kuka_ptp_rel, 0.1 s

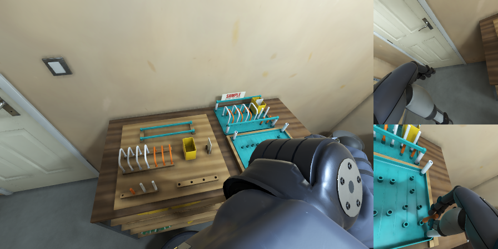R joints -48 25 70 78 57 -47 -8, 22 -758 108, -1 -1 -100, 47 -88 1, 4, tips 15 36 125, 24 54 126, 6 55 125, -10 39 63, -21 39 57. L joints 24 61 9 141 67 -107 42, 392 317 430, 0 0 -100, -100 0 0, 96, tips 15 12 123, 21 -106 124, 4 -106 125, -13 -107 122, -28 -104 102. Torso joints 849. Base. Head -41 49. Camera 109 -52 758, 50 -44 -75, -66 -75 0

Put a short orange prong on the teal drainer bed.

R: PTP_REL {A1 0.08, A2 -0.15, A3 -0.13, A4 0.05, A5 -0.26, A6 0.19, A7 0.03}
R: GRIP(0.0)
